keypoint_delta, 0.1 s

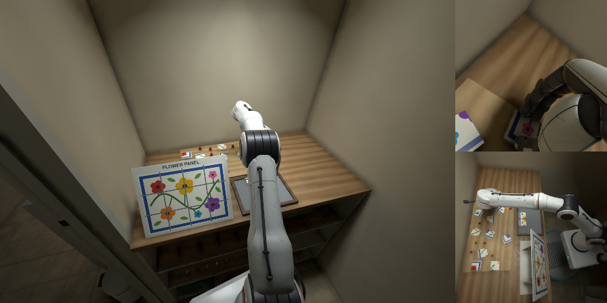R 192 622 830, 0 100 1, 97 0 24, 33, tips 21 37 176, 34 90 178, 9 94 178, -14 57 93, -30 56 84. Base. Camera 1517, 0 62 78, 100 0 0

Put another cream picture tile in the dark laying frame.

R500501500514499503484499496t501511498i499496499m500494498r500500497l501501496
